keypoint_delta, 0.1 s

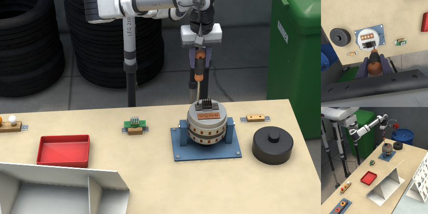R 112 942 1236, 0 100 -1, -100 0 -9, 31. Base. Camera 1261, 0 67 74, 100 0 0

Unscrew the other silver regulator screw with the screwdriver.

R497501498484500519517500483 B500500500
